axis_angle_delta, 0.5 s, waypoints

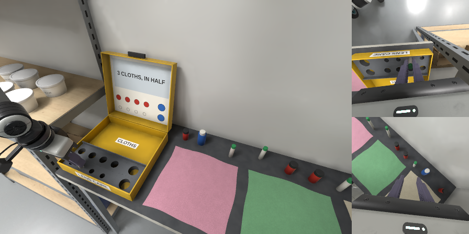R 345 -525 155, 40 12 -91, 28 -96 0, 44. L 466 348 61, 25 -6 -97, 25 97 0, 14. Base. Head 3 41. Camera 154 4 550, 75 4 -66, 5 -100 0

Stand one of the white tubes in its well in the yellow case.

left position: 0.0 0.0 -0.6; gripper: 1.1
head: -0.1 0.0
